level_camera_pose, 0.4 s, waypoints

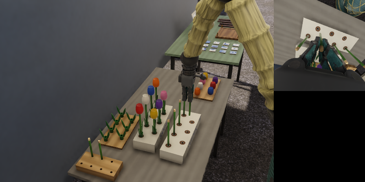R 225 812 1211, 0 100 0, -39 0 -92, 8. Base. Camera 1043, -3 53 85, 100 5 0
R556703553500600500461500408008 B500500500

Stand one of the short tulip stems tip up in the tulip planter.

R556714553500600500462500408000
